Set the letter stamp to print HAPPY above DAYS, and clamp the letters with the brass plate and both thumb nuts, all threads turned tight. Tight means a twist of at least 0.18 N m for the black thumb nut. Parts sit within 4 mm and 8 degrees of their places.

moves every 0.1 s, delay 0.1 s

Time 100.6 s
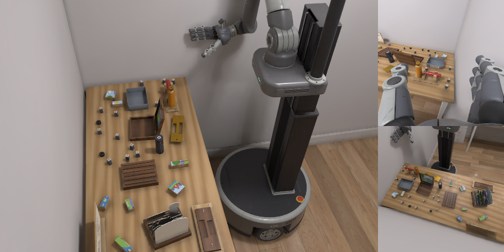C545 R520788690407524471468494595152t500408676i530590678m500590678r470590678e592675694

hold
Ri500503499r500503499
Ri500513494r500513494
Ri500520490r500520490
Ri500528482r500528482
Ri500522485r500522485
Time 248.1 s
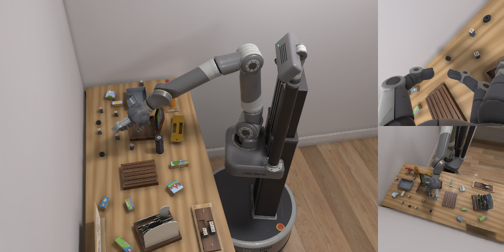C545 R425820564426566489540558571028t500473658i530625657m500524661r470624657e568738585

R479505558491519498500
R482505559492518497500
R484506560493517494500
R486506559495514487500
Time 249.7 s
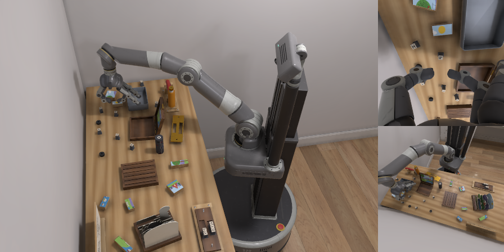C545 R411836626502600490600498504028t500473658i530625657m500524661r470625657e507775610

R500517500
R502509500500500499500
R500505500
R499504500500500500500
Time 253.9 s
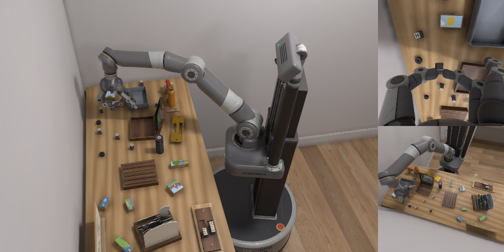C545 R410835618492599493597509520008t500482658i530605671m500513660r470611668e511770609

R501489467507477518500
R502491468508476517500r500501499
R503492467509475516500
R503493467510475515500
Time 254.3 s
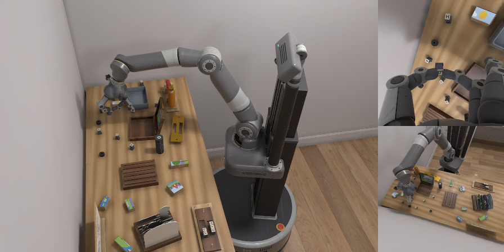C545 R410830604468595497578529555008t500482658i530606671m500513660r470610669e528754603

R503495467511475514500r500498501
R504495466512475513500
R505496466512476512500
R506496466513476512500r500497502
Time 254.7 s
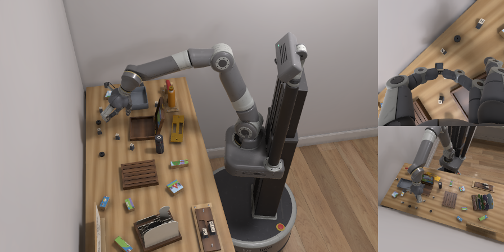C545 R411827589450586497544529585008t500482658i530606671m500513660r470609669e541746598

R507496465513475512500
R508496464514475511500e517494496
R508497465515476510500
R509498465515476510500
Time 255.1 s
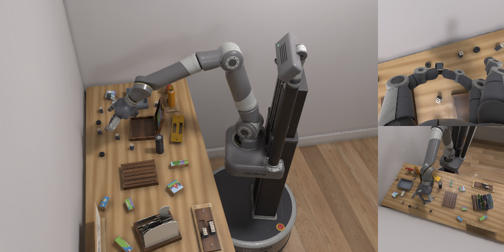C545 R414826573437578493504512599008t500482658i530606671m500513660r470606671e549743595

R511498464515476509500
R512497464516476509500
R512497464516476509500
R513498464516476508500
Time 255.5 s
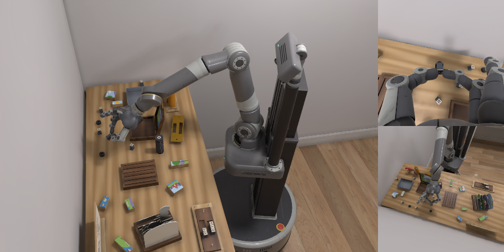C545 R419824557430570487468486593008t500482658i530606671m500513660r470606671e555741591

R514498464517476507500
R515497464517477507500
R516498464517477507500
R516498465517476506500
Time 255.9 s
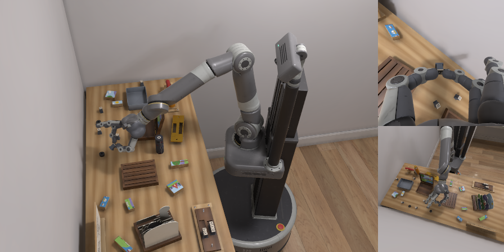C545 R425823541429567479441458569008t500482658i530606671m500513660r470606671e559740589

R517497466517476506500
R518498466517476507500
R519498466517476507500
R520498467517476508500
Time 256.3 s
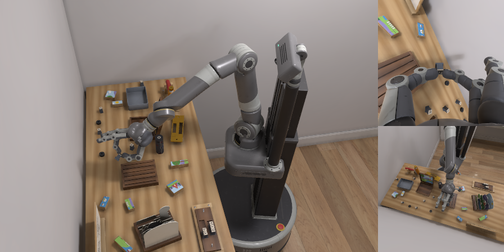C545 R433822525431566471428437529008t500482658i530606671m500513660r470606671e562739587

R521497468517476509500
R522497469517476509500e503499501
R522498470516476509500e503500503
R523498471516476509500e504500501
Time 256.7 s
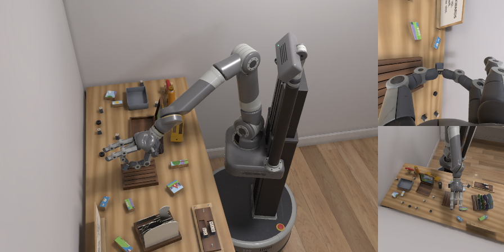C545 R443821511434566464435426484008t500482658i530606671m500513660r470606671e564739586

R525498470516476510500e504499501
R525498472515476511500
R525498473515476511500
R525498474515476510500
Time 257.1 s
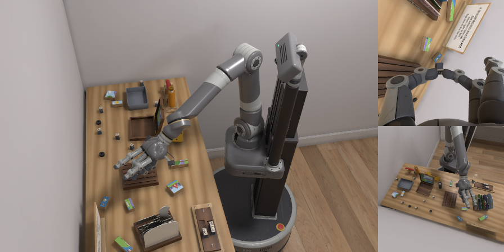C545 R453820498438565456460426445008t500482658i530606671m500513660r470606671e567738586

R526498474516476510500
R527497476516476509500
R528497475515475508500
R527498478515475508500
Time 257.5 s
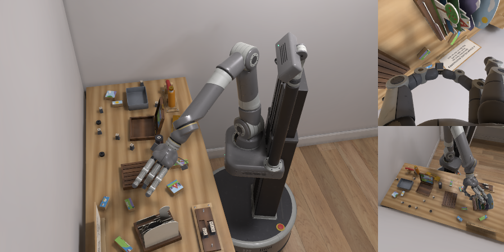C545 R466819486446568451497440420008t500482658i530606671m500513660r470606671e564739590

R527499479515475507500
R528498479515475506500
R527499480515474506500
R527499481515474505500
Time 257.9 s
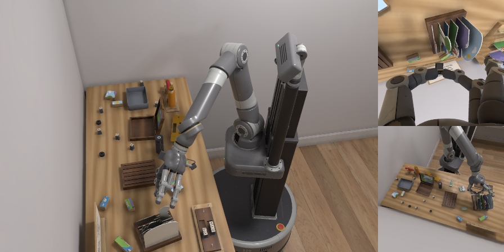C545 R478819476457575449535462415008t500482658i530606671m500513660r470606671e554741596

R527499482514474504500
R527499483514473504500
R527500484514473503500
R527501485513472501500
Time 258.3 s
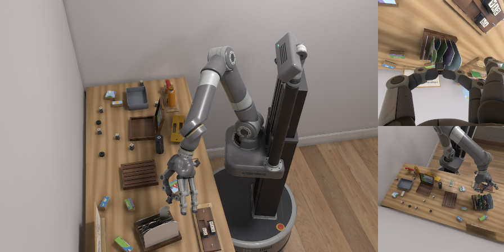C545 R491819468472584452570484431008t500482658i530606671m500513660r470606671e541746595

R526501486513472500500
R525501487512472499500
R525503486512472498500
R520503490510478498500
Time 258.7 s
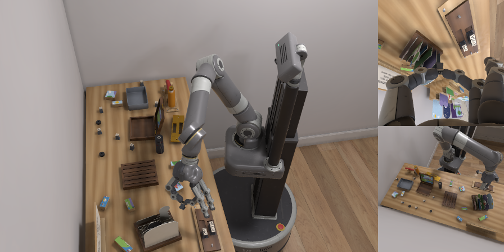C545 R503820462492592462593494465008t500482658i530606671m500513660r470606671e528752588

R510502495505489498500
hold
R499499501
hold
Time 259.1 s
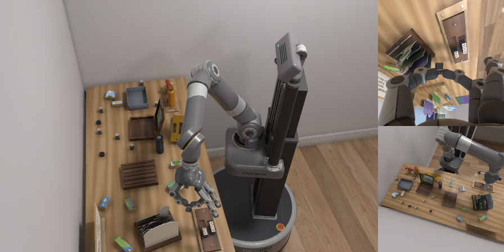C545 R507820460499595467598493479008t500482658i530606671m500513660r470606671e523756581

hold
hold
R499500501
hold
hold
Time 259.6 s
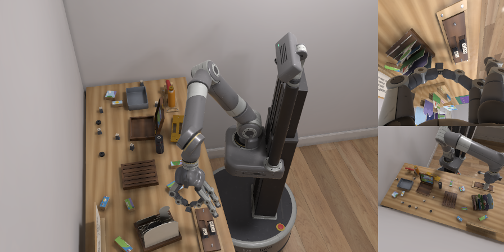C545 R507820461499595467597493479008t500482658i530606671m500513660r470606671e523755581

hold
R511503495505488498500t500503499m500495497
R521507491510476495500
R524512488511474491500
R523517490511477490500
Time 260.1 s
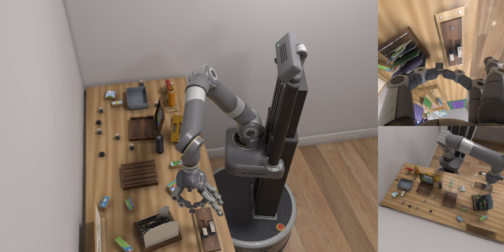C545 R511822459508596475599491496008t500482658i530606671m500513660r470606671e520759574

R519524492509484491500
R514529494506492494500e487521478
R507525498503497497500
R502518500
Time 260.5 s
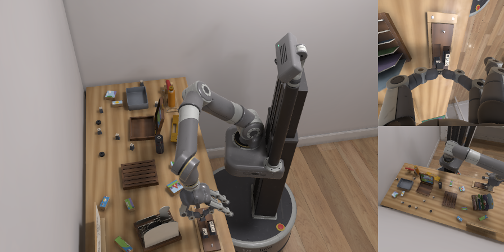C545 R520832456525597492595477519008t500482658i530606671m500513660r470606671e513769560

R501510500
R500505500
R500503500
R500503501
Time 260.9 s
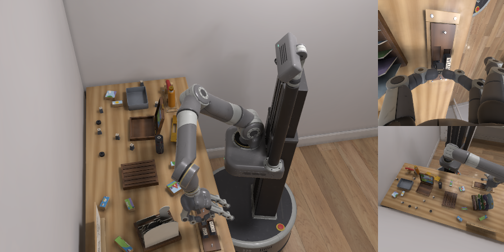C545 R521837455526596493595476519008t500482658i530606671m500513660r470606671e512771559

R500503501
R500502500
R500501500
hold
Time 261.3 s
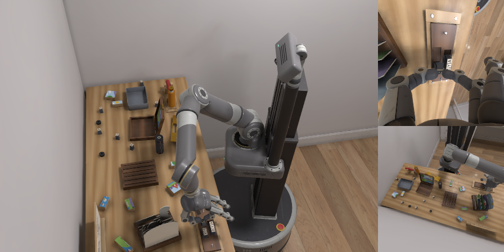C545 R521839455526596493595476519008t500482658i530606671m500513660r470606671e511771559

hold
hold
R500501500503500501500
R500502500507500503500
R502502499507500503500
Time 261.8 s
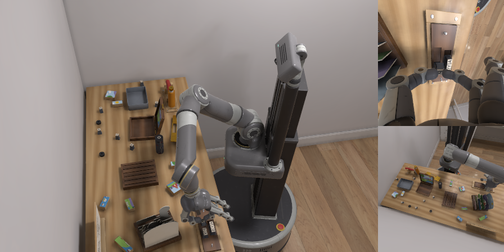C545 R520839456525597495595476519008t500482658i530606671m500513660r470606671e512771558

R501502499506500502500
R500505501
R500510500
R500512501
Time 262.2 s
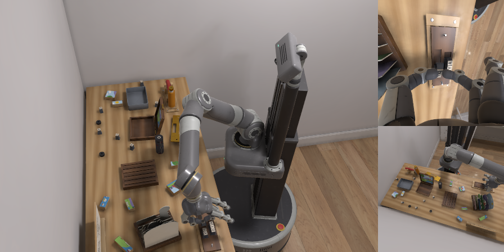C545 R521841456522597503596477517008t500482658i530606671m500513660r470606671e514771552

R500511500
R500508500
R500506500
R500504500
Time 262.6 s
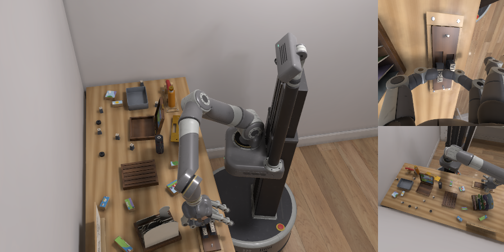C545 R521845456522597503596477517008t500482658i530606671m500513660r470606671e513773552

R500503500
R499502499
R499501498
R499500498
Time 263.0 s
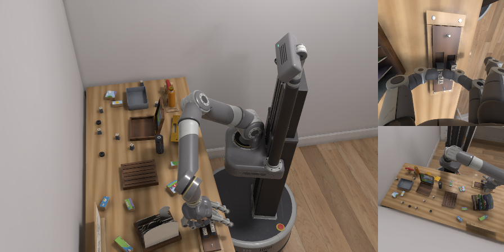C545 R521847455522597503596477517008t500482658i530606671m500513660r470606671e512773552

R500501499500499501500
R501501500500499502500
R502501501499500504500
R502501501498500507500
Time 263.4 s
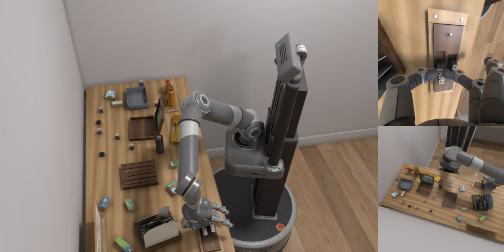C545 R520847455521598503596479518008t500482658i530606671m500512660r470606671e513773551

R503501501498500507500
R503500500499500505500
R501500500
hold
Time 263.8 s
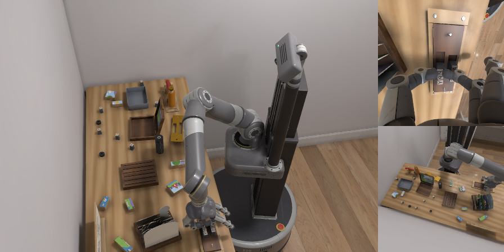C545 R521848455512599501598488518008t500482658i530606671m500512660r470606671e515770553

hold
R500500501493501500500
R500500502488501501500e491495529
R500500502491501502500
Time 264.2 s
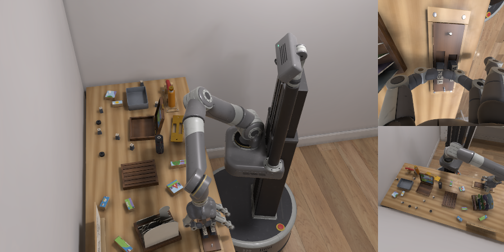C545 R521848455511599497598489518008t500482658i530606671m500513660r470606671e515769556

hold
R501500499499500501500
hold
hold
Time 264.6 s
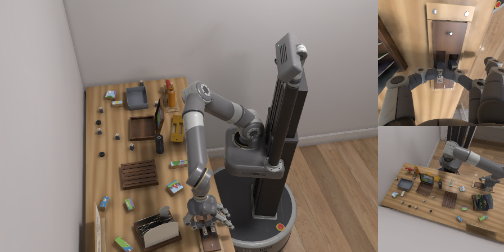C545 R521848455509599489598493518008t500482658i530606671m500513660r470606671e514768561

hold
hold
Rt500503499m500497499
Rt500501500m500499500
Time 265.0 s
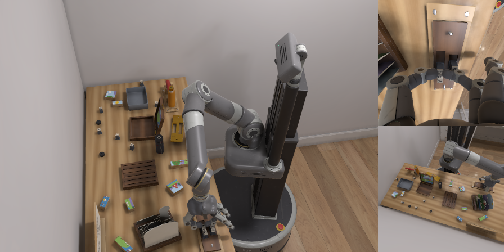C545 R522848455509599489598493518008t500482658i530606671m500513660r470606671e514768561

Rt500499500m500501500
Rt500497500m500502500
Rt500496500m500504500
Rt500492500i500505497m500509500r500505497
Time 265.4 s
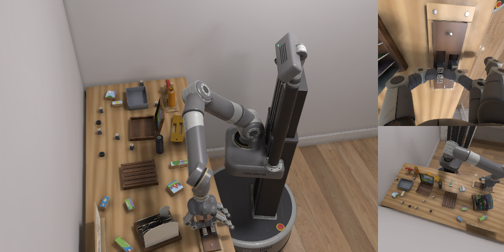C545 R521848455509599489598493518010t500481658i530606671m500514660r470606671e514768561

R500500500i500512492m500510500r500512492
Ri500514490r500513490
Ri500512490r500510492
Ri500508493m500503500r500505496
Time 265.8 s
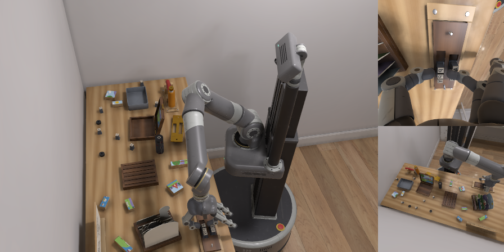C545 R521848455509599489598493518025t500474658i530617663m500522660r470617664e514768561

Rt500499500i500505496m500503501r500508493
Ri500504497m500503501r500509492
Rm500503501r500505496
R501495500r500505496
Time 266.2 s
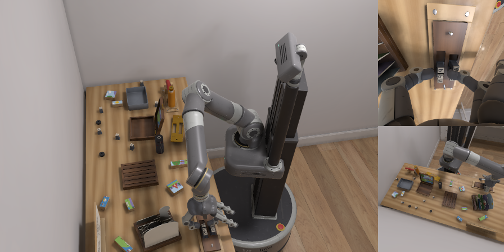C545 R521848455509599489598493518027t500473658i530624657m500524659r470621660e514768561

R501489500m500503501r500503497
R500487500m500501501
R499488501m500499500
R496481503498501501500r500503497
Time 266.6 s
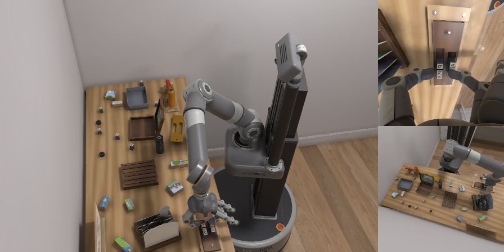C545 R522844455509599489598493518030t500473658i530625657m500526661r470622659e515766561

R493473506496502503500
R487475511491504506500
R482482515487507509500e516478543
R479486518486508510500e519478547
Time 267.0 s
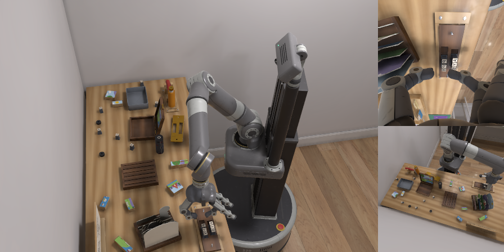C545 R517834458501598478599502513029t500473658i530625657m500525660r470622659e519761569

R479490519487508509500
R476494520487508509500e524483541
R476495520488509509500
R475495522489510509500
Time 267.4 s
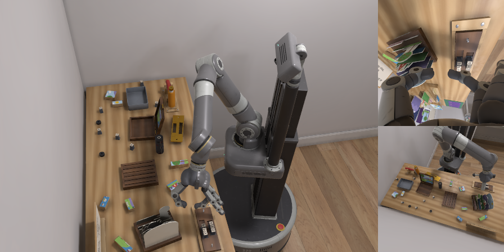C545 R506830466483590460598518498029t500473658i530625657m500525660r470622659e528752589

R470496524489510509500
R468497526489511509500
R466498529490512508500
R462499533491513508500
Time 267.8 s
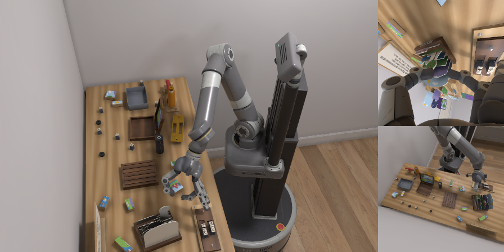C545 R493828477464579450593529478029t500473658i530625657m500525660r470622659e540747602

R457498537492514507500
R455498539494515505500
R454499540496515502500
R454500540498515500500
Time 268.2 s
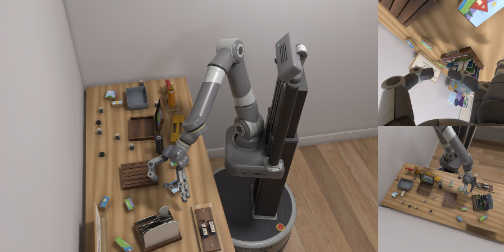C545 R473827493447570452583532455029t500473658i530625657m500525660r470622659e551745609

R454499541498515500500
R455499542499515499500
R456499543499515499500
R457499544498514499500
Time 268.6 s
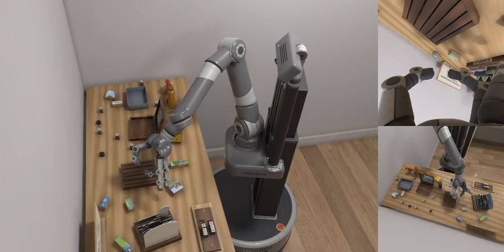C545 R453827512439570463572530437029t500473658i530625657m500525660r470622659e553745611

R458499545498513500500
R458500546499513499500
R459499545499513497500
R460499547499513494500
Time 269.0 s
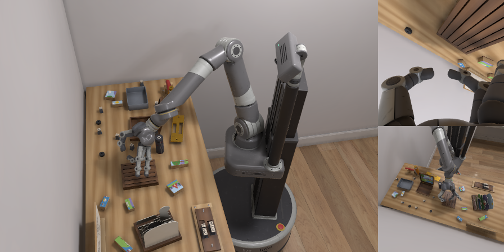C545 R434827533434570474558526423029t500473658i530625657m500525660r470622659e550746613

R461500549500512492500
R461501549500512491500
R462501550499512489500
R464502550498511486500
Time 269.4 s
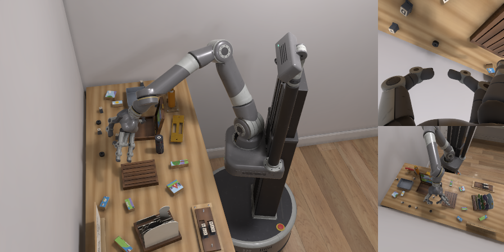C545 R417827555440578485546518413029t500473658i530625657m500525660r470622659e540753620

R466503550498510485500e464527509
R468505548498509484500e463529504
R471507546498509484500e462529497
R476509540497508485500
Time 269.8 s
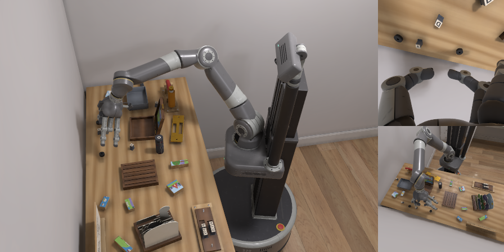C545 R403829577459590489536505407029t500473658i530625657m500525660r470622659e524764624

R480511535497506486500
R484516528498505489500
R488522521499503492500
R493521513500502495500
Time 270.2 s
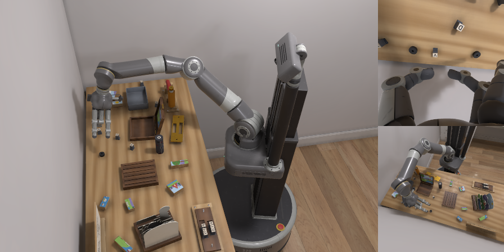C545 R395836591476596487528494404029t500473658i530625657m500525660r470622659e509777621

R497517506
R499510501
R500505500
R500503500
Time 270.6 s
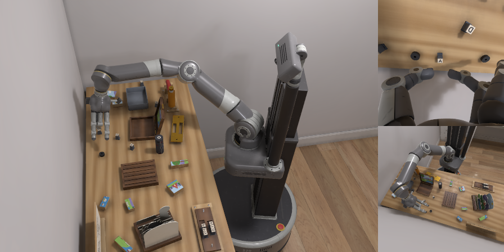C545 R394842593479597487527493404029t500473658i530625657m500525660r470622659e505782620

R500503500
hold
hold
hold
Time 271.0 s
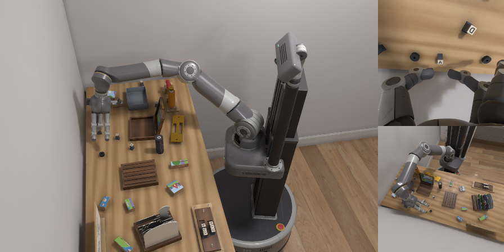C545 R394843593479597487527493404029t500473658i530625657m500525660r470622659e505782621

hold
hold
R501500500
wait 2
R500501500t500501500m500499500r500503497
R501508500t500502499i500499500m500497499r500502498
